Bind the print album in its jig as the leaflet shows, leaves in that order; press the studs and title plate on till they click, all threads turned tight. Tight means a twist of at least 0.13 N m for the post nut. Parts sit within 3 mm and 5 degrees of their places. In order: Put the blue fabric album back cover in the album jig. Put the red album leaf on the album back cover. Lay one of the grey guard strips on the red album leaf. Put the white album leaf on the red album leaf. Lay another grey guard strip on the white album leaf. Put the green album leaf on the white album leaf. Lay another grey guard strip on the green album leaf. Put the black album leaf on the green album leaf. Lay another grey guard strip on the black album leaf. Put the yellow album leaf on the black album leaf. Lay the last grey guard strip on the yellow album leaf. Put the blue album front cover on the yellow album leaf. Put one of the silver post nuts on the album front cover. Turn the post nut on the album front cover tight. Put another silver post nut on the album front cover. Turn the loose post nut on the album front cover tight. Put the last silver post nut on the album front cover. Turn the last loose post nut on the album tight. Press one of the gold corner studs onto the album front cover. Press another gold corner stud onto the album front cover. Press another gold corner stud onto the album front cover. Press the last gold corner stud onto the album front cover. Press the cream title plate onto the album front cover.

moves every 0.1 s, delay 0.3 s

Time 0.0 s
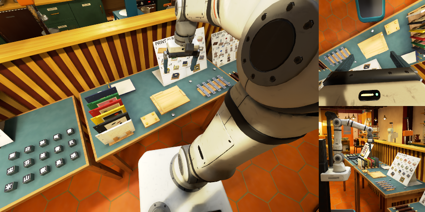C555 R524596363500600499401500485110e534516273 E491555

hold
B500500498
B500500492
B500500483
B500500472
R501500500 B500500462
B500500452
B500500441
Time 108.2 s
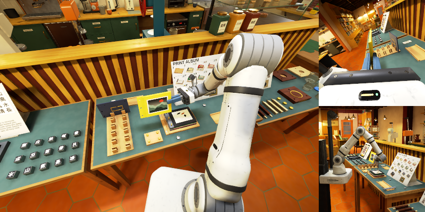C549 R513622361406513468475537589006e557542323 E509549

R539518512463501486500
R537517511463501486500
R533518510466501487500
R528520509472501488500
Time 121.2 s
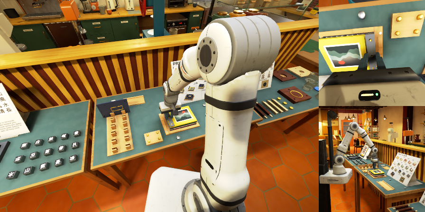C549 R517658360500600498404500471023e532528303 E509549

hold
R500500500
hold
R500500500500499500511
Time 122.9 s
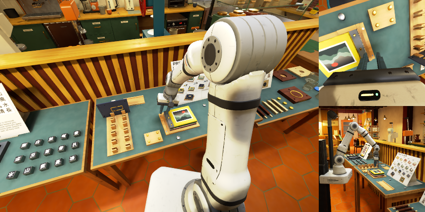C549 R506650364476597491403476500026e534528303 E509549

R464495516476525521500
R464494516473523521500
R465493517471520520500
R466494517469518519500
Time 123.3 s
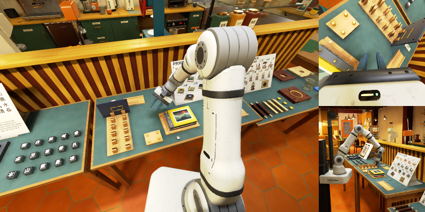C549 R491648371442579481424455547026e535535315 E509549

R468494516468516519500
R471494514466513519500
R474497512467510518500
R476508510475506513500
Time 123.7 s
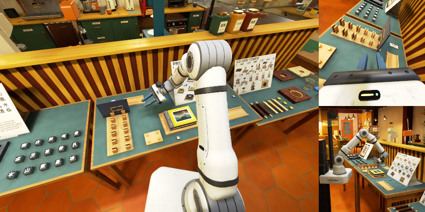C549 R476645379416548474455468584026e534547329 E509549

R477517508485503508500
R478517502493502504500
R480512496
R487505495
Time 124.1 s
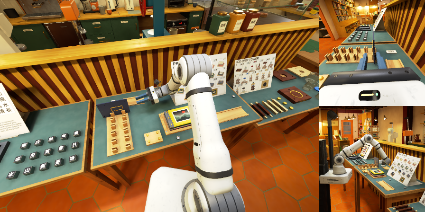C549 R464646384406517471470498595026e531562342 E509549

hold
hold
hold
R492501497
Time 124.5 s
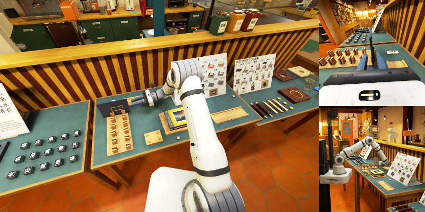C549 R458650384405514472472501596026e526568345 E509549

R484503495
R480503494
R481502494
R483502494
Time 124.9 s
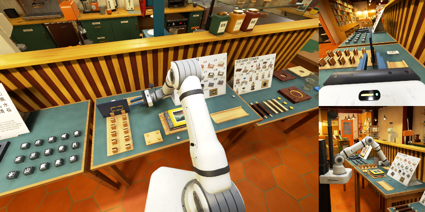C549 R455651383405514472472501596026e525569344 E509549

R485502495
R491501497
R497500499
hold
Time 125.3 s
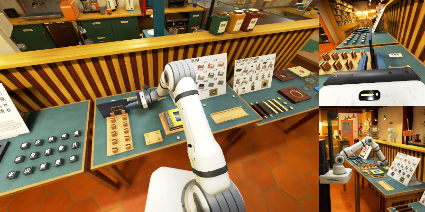C549 R447652380405514472472501596026e520569343 E509549

R500500500500499500474
hold
R500499500500500500500
R500499500
hold
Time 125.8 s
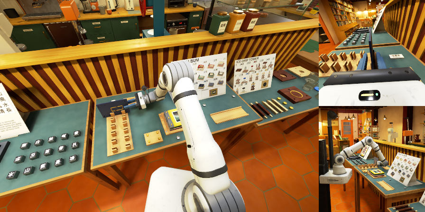C549 R446652380405514471471501596026e518570343 E509549

hold
hold
hold
R500490500
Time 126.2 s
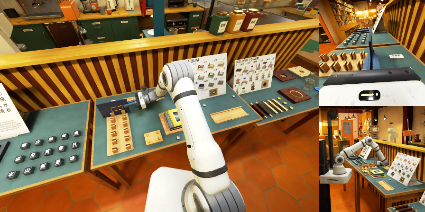C549 R446652380405514471471501596004e518570343 E509549

R500480500
R500473499
R502469500
R510463499496500500500
R523460498491500498500
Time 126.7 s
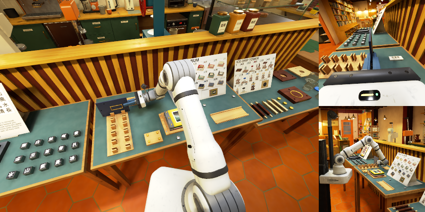C549 R446649380405514471471501596004e519567341 E509549

R543472497482501495500
R559488495474501493500
R567497495471501492500
R569500494471501492500
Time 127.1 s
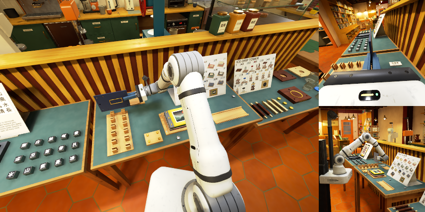C549 R451633380405514471472507596004e523556336 E509549

R568501494471501491500
R568501495471501491500
R568500495471501490500
R569501494471500490500
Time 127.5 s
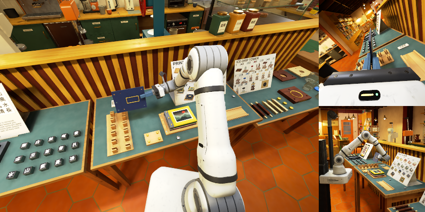C549 R478629377406513468477548585004e538552335 E509549

R569501494471500490500
R568501495471501490500
R568502494470501489500
R565507494470500488500
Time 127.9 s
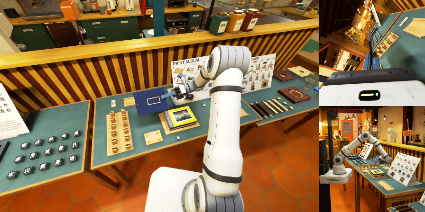C549 R508630375408512464488582556004e554553335 E509549

R554519496477500491500
R539531497486500495500
R521535499493500498500
R507533500
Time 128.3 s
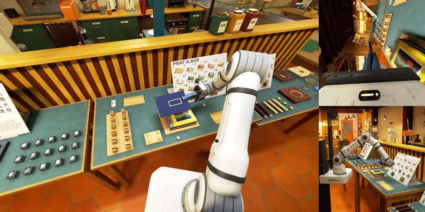C549 R537631373409510460504599515004e570558335 E509549

R500527500
R499522499
R500512499
hold
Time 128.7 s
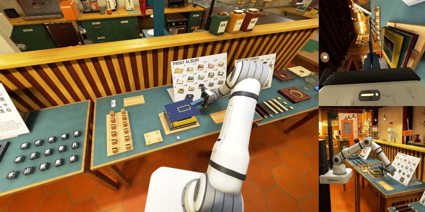C549 R548644372409509459509600502004e578569340 E509549

R500500500
hold
R499500500500500500500
R499501500
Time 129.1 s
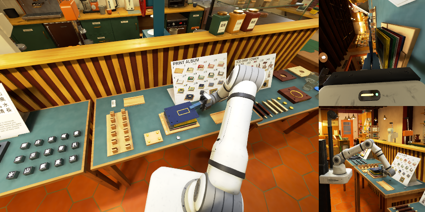C549 R548650372409509459509600502004e579573342 E509549

R499502499
R500503499
R500503500500500500500
R500504500
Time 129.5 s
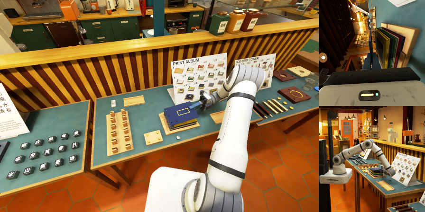C549 R548651372409509459509600502004e579573342 E509549

R499504500501500499500
R500504500
R500504499
hold
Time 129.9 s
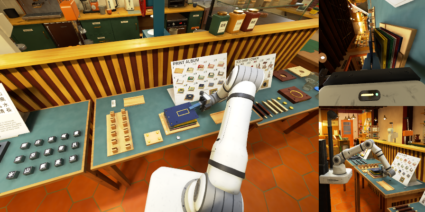C549 R548652372409510459510600502004e579574342 E509549

hold
hold
hold
R500498500500500499500
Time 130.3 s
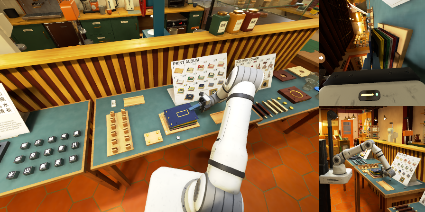C549 R548654372409511459511599503004e579574343 E509549

R499497500500500498500
R499497500501500498500
R500497500501500498500
hold
R500499500500500500520
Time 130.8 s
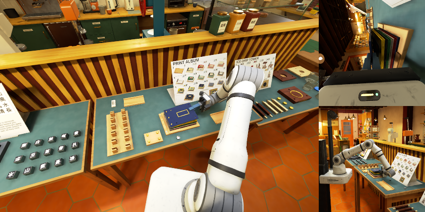C549 R548653372410513459512599503004e579573342 E509549

R500500500500500500500
hold
hold
hold
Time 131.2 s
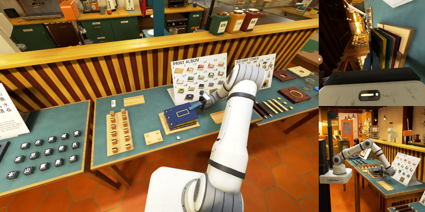C549 R548653372410515459514599504004e578572342 E509549

hold
hold
R501500500501500497500
R504500501502500493500
R506500501503500489500
